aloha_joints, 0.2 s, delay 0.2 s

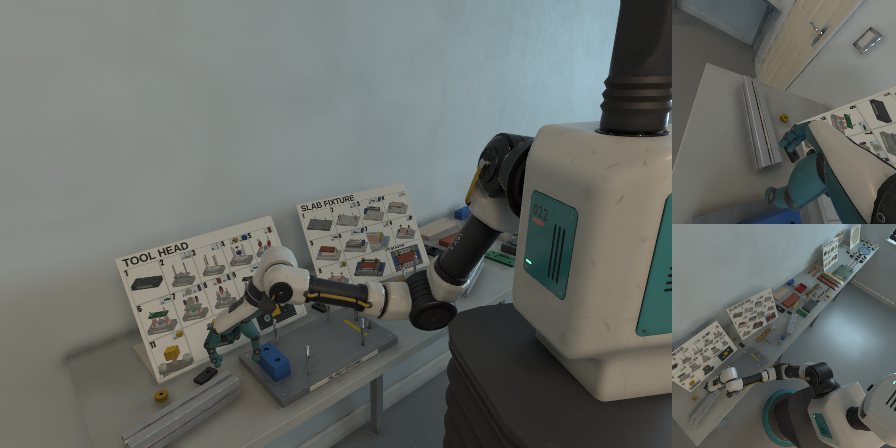R joints 11 23 99 20 -72 5, 503 -356 91, 0 0 -100, 100 -3 0, 62, tips 15 8 124, 24 85 125, 6 85 125, -10 40 66, -21 39 59. Torso joints 462. Base. Camera 369 426 664, -11 -93 -35, -99 13 -4
[0.198, 0.395, 1.720, 0.348, -1.263, 0.091, 0.65, 0.015, 0.008, 0.124, 0.024, 0.085, 0.125, 0.006, 0.085, 0.125, -0.010, 0.040, 0.066, -0.021, 0.039, 0.059, 0.462, 0.000, 0.000, 0.000]

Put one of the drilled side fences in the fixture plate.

[0.327, 0.198, 1.569, -0.008, -1.282, 0.317, 0.65, 0.015, 0.008, 0.124, 0.024, 0.085, 0.125, 0.006, 0.086, 0.125, -0.010, 0.040, 0.066, -0.021, 0.039, 0.059, 0.462, 0.000, 0.000, 0.000]
